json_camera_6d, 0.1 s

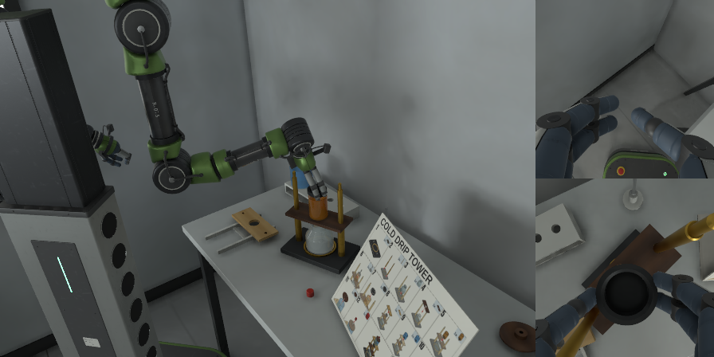R 147 30 1419, 37 79 49, 22 44 -87, 52, tips 0 -34 145, 12 36 147, -12 35 146. L -530 -63 1704, 21 43 88, 97 3 -25, 12, tips 0 15 145, 12 -14 146, -12 -14 147. Base. Camera 1690, -10 -87 -48
{"right": {"position": [0.147, 0.030, 1.419], "rotation": [0.901, -0.434, 0.011, 0.223, 0.442, -0.869], "gripper": 0.052, "thumb": [0.000, -0.034, 0.145], "index": [0.012, 0.036, 0.147], "middle": [-0.012, 0.035, 0.146]}, "left": {"position": [-0.530, -0.063, 1.704], "rotation": [0.131, -0.903, 0.408, 0.969, 0.030, -0.246], "gripper": 0.012, "thumb": [0.000, 0.015, 0.145], "index": [0.012, -0.014, 0.146], "middle": [-0.012, -0.014, 0.147]}, "base": [0.000, 0.000, 0.000]}

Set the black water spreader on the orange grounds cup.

{"right": {"position": [0.150, 0.035, 1.424], "rotation": [0.900, -0.436, 0.009, 0.224, 0.442, -0.868], "gripper": 0.037, "thumb": [0.000, -0.025, 0.144], "index": [0.012, 0.027, 0.146], "middle": [-0.012, 0.027, 0.145]}, "left": {"position": [-0.530, -0.063, 1.704], "rotation": [0.131, -0.903, 0.408, 0.969, 0.029, -0.246], "gripper": 0.013, "thumb": [0.000, 0.016, 0.145], "index": [0.012, -0.015, 0.147], "middle": [-0.012, -0.015, 0.147]}, "base": [0.000, 0.000, 0.000]}
